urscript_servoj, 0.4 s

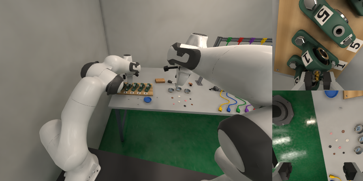R joints -51 -28 65 120 33 69 95, 538 -138 338, 9 12 -99, 99 -7 8, 80. L joints 25 48 -25 77 21 60 114, 792 268 101, 0 0 -100, -89 -45 0, 16. Camera -80 16 725, 76 15 -64, 19 -98 0
servoj([-0.8940, -0.4860, 1.1336, 2.1002, 0.5794, 1.1960, 1.6544]) # right
rq_move(0) # right
servoj([0.4416, 0.8306, -0.4418, 1.3401, 0.3662, 1.0524, 1.9849]) # left
rq_move(204) # left

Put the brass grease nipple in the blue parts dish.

servoj([0.4157, 0.8201, -0.4028, 1.3444, 0.3321, 1.0432, 1.7867]) # left
rq_move(210) # left
